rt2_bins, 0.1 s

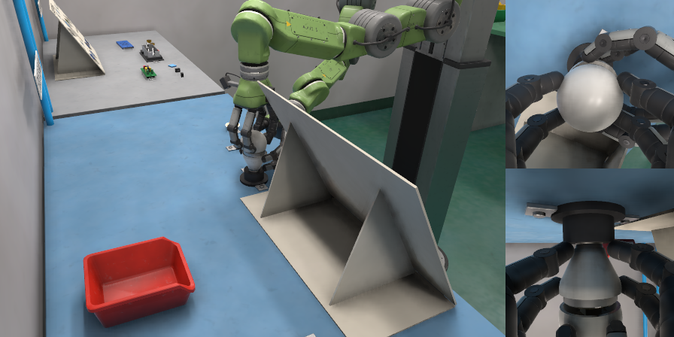R 590 278 53, 75 53 -41, -58 82 0, 27, tips 18 -20 144, 18 23 145, -18 32 146, -18 -32 146. L 597 284 103, 0 0 -100, -82 -58 0, 43, tips 19 30 146, 18 -30 146, -18 -28 146, -18 28 146. Base. Camera 842 1087 515, -25 -83 -50, -96 29 0

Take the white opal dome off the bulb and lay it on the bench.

0 128 128 128 128 128 128 230 128 126 129 128 131 130 128 132 131 128 125 131 128 128 130 128 128 128 198 128 128 128 128 128 128 128 128 128 128 128 128 128 128 128
